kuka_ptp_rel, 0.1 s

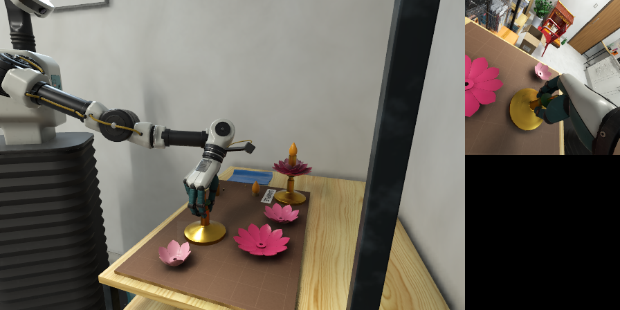R joints 60 14 27 -24 -108 121, 526 -464 80, 0 0 -100, -74 -67 0, 18, tips 15 30 124, 24 63 125, 6 64 125, -10 43 56, -22 42 51. Torso joints 387. Base. Camera 414 -1097 407, 27 93 -26, 96 -28 1

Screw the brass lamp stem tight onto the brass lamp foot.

PTP_REL {A1 -3.68, A2 -0.04, A3 6.80, A4 -1.08, A5 -0.09, A6 -5.85}
GRIP(21.2)
SET_thumb({thumb_x 0.1, thumb_y -2.0, thumb_z 0.0})
SET_index({index_x 0.1, index_y 1.4, index_z 0.0})
SET_middle({middle_x 0.0, middle_y 1.3, middle_z 0.0})
